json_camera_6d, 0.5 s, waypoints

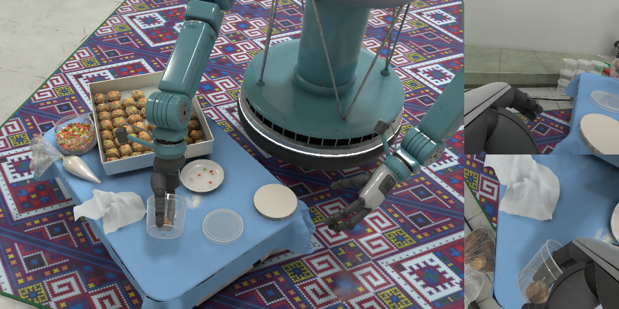R -139 134 934, -2 96 -29, -1 29 96, 31, tips 16 24 124, 21 69 125, 4 70 125. L 222 107 1034, -74 32 59, 24 -69 68, 92, tips 15 7 124, 21 -100 125, 4 -100 125. Camera 851, 2 -70 -72
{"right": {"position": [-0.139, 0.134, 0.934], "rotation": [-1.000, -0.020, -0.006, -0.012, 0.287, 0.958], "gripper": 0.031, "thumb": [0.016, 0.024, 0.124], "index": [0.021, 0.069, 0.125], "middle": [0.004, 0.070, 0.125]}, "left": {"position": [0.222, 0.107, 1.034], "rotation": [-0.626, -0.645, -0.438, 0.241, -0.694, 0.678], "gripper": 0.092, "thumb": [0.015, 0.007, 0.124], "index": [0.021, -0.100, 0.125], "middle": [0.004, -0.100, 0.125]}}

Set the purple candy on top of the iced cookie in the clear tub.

{"right": {"position": [-0.160, 0.138, 0.934], "rotation": [-0.969, -0.191, 0.157, 0.066, 0.411, 0.909], "gripper": 0.016, "thumb": [0.015, 0.031, 0.123], "index": [0.021, 0.066, 0.124], "middle": [0.004, 0.067, 0.125]}, "left": {"position": [0.222, 0.107, 1.034], "rotation": [-0.626, -0.645, -0.438, 0.241, -0.694, 0.678], "gripper": 0.092, "thumb": [0.015, 0.007, 0.124], "index": [0.021, -0.100, 0.125], "middle": [0.004, -0.100, 0.125]}}
